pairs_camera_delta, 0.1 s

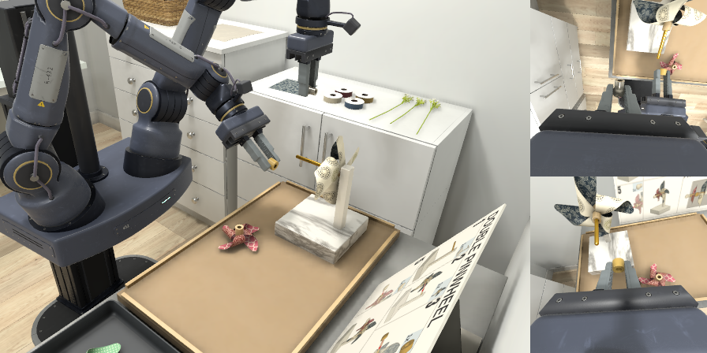R 9 -31 901, 60 80 -10, -66 41 -63, 21. L 93 -194 928, -3 86 51, -61 39 -69, 19. Base. Camera 600, 3 -86 -51

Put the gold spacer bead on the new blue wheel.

R: position x=+18 y=-19 z=+8 rotation rx=-7.2 ry=+0.9 rz=-6.3 grip=-20 | L: grip=-19 | base forward=+0 left=+0 turn_left=+0.0
